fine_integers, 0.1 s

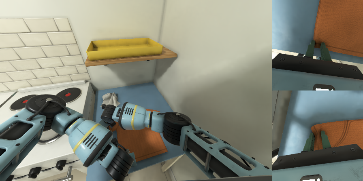R 489 166 817, 24 25 -94, 71 -71 0, 23. L 276 54 816, 22 4 -98, 21 -98 0, 20. Base. Head -3 40. Camera 156 -4 1398, 76 -4 -65, -5 -100 0
48926,16589,81659,-27412,-11332,-4896,2258,27626,5406,81582,-30839,-3266,-3460,2013,0,0,0,-496,7016

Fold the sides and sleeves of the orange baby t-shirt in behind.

49213,16377,81360,-27473,-11217,-4907,1758,27725,5191,81284,-30756,-3239,-3336,1613,-4,3,0,-496,7023
